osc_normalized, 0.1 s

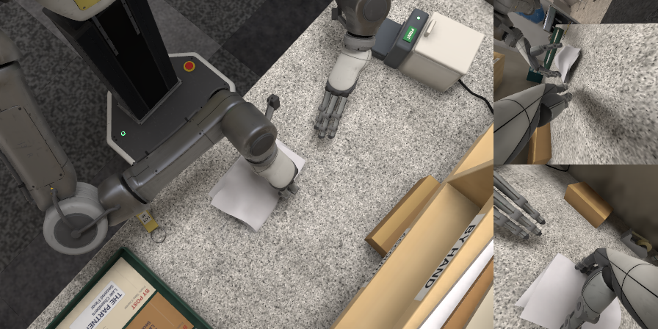R 522 -50 49, -31 -2 -95, 95 6 -31, 104, tips 9 -10 133, 25 111 135, 6 113 135, -11 113 131. L 562 204 37, 48 7 -87, -3 100 6, 38, tips 31 -105 101, 28 -152 108, 5 -165 110, -19 -157 105. Camera 623 -233 953, -15 17 -97, 75 66 -1

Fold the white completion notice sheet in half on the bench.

[0.002, -0.001, 0.014, 0.000, 0.000, 0.000, -1.00, 0.000, 0.000, 0.000, 0.000, 0.000, 0.000, 0.000, 0.000, 0.000, 0.000, 0.000, 0.000, 0.000, 0.000, 0.000, 0.000, 0.000, 0.000, 0.27, 0.000, 0.000, 0.000, 0.000, 0.000, 0.000, 0.000, 0.000, 0.000, 0.000, 0.000, 0.000]
